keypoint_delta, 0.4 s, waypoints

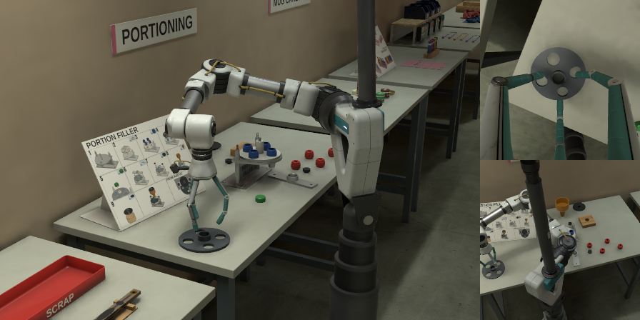R -108 834 1781, 0 100 1, 46 -1 89, 76, tips 0 -44 199, 38 22 200, -38 22 200. Base. Camera 900, 0 34 94, 100 0 0

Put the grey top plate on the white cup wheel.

R502521492497499495501501503i500500500m500500500 B500500500
